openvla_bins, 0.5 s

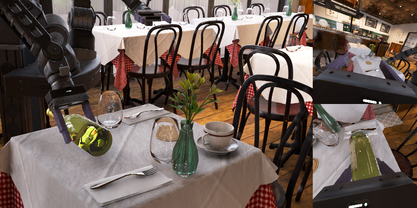R -214 89 1108, 39 90 -20, -76 19 -62, 77. L -1 -363 1678, 30 38 -87, -95 8 -29, 110. Camera 1261, 3 -95 -32

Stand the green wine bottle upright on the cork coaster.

130 121 127 130 137 127 148 128 128 128 128 128 128 255
